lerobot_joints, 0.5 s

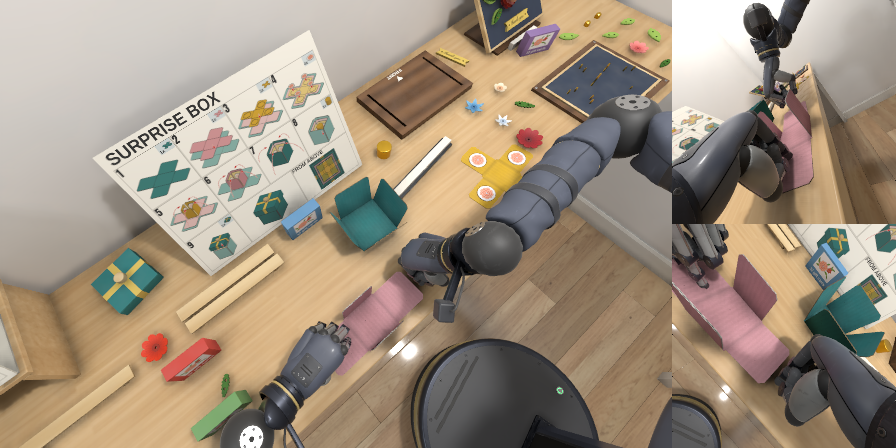R joints 66 34 -83 116 48 -87 78, 454 -73 16, -26 1 -97, 97 4 -26, 0, tips 21 44 80, 17 47 124, 6 44 75, -10 40 66, -22 39 59. L joints 30 26 -22 80 99 -84 -77, 509 110 10, -3 -50 -86, 6 86 -50, 0, tips 21 -44 81, 17 -50 125, 6 -43 75, -10 -40 66, -23 -39 60. Torso joints 635. Base. Camera 462 134 653, 29 -30 -91, -80 -59 -6
{"right_j1.pos": 66.2, "right_j2.pos": 34.5, "right_j3.pos": -82.7, "right_j4.pos": 115.7, "right_j5.pos": 48.4, "right_j6.pos": -86.5, "right_j7.pos": 77.7, "right_grip.pos": 0, "right_thumb_x.pos": 21.1, "right_thumb_y.pos": 44.2, "right_thumb_z.pos": 80.1, "right_index_x.pos": 17.3, "right_index_y.pos": 46.9, "right_index_z.pos": 124.2, "right_middle_x.pos": 6.2, "right_middle_y.pos": 43.6, "right_middle_z.pos": 74.5, "right_ring_x.pos": -10.1, "right_ring_y.pos": 40.0, "right_ring_z.pos": 66.3, "right_little_x.pos": -21.8, "right_little_y.pos": 38.6, "right_little_z.pos": 59.5, "left_j1.pos": 30.3, "left_j2.pos": 26.3, "left_j3.pos": -22.1, "left_j4.pos": 79.5, "left_j5.pos": 99.2, "left_j6.pos": -84.1, "left_j7.pos": -76.6, "left_grip.pos": 0, "left_thumb_x.pos": 20.8, "left_thumb_y.pos": -44.5, "left_thumb_z.pos": 80.6, "left_index_x.pos": 16.9, "left_index_y.pos": -49.6, "left_index_z.pos": 125.0, "left_middle_x.pos": 6.3, "left_middle_y.pos": -43.3, "left_middle_z.pos": 74.6, "left_ring_x.pos": -10.2, "left_ring_y.pos": -40.2, "left_ring_z.pos": 65.8, "left_little_x.pos": -22.5, "left_little_y.pos": -39.0, "left_little_z.pos": 59.8, "t1.pos": 635.1, "forward.pos": 0.0, "left.pos": 0.0, "turn_left.pos": 0.0}

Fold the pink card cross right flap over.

{"right_j1.pos": 66.9, "right_j2.pos": 32.1, "right_j3.pos": -82.1, "right_j4.pos": 114.1, "right_j5.pos": 49.1, "right_j6.pos": -87.7, "right_j7.pos": 77.9, "right_grip.pos": 0, "right_thumb_x.pos": 21.4, "right_thumb_y.pos": 44.6, "right_thumb_z.pos": 80.4, "right_index_x.pos": 17.1, "right_index_y.pos": 47.5, "right_index_z.pos": 124.5, "right_middle_x.pos": 6.0, "right_middle_y.pos": 43.2, "right_middle_z.pos": 74.7, "right_ring_x.pos": -10.1, "right_ring_y.pos": 39.6, "right_ring_z.pos": 66.1, "right_little_x.pos": -21.7, "right_little_y.pos": 38.6, "right_little_z.pos": 59.4, "left_j1.pos": 30.0, "left_j2.pos": 26.0, "left_j3.pos": -22.5, "left_j4.pos": 78.9, "left_j5.pos": 98.6, "left_j6.pos": -84.0, "left_j7.pos": -77.1, "left_grip.pos": 0, "left_thumb_x.pos": 20.7, "left_thumb_y.pos": -44.6, "left_thumb_z.pos": 80.7, "left_index_x.pos": 14.8, "left_index_y.pos": -56.0, "left_index_z.pos": 126.1, "left_middle_x.pos": 6.1, "left_middle_y.pos": -42.9, "left_middle_z.pos": 74.3, "left_ring_x.pos": -10.2, "left_ring_y.pos": -40.2, "left_ring_z.pos": 65.7, "left_little_x.pos": -22.4, "left_little_y.pos": -38.3, "left_little_z.pos": 59.5, "t1.pos": 634.6, "forward.pos": 0.0, "left.pos": 0.0, "turn_left.pos": 0.0}
